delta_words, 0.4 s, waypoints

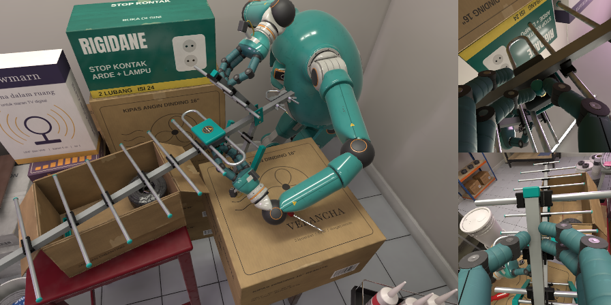R 0 446 677, -61 48 -63, -64 17 75, 9, tips 0 -13 144, 12 12 145, -12 13 145. L -27 638 602, -67 -44 59, -49 -34 -80, 20, tips 0 18 147, 12 -33 147, -12 -6 142. Camera 865, 0 73 68, 100 0 0

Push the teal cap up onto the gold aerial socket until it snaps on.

R left 1 down 2 tipaway 0 close 9t500526485i500479491m500479490 L left 1 up 5 near 1 tipaway 0 close 15t500482491i500500500m500516491
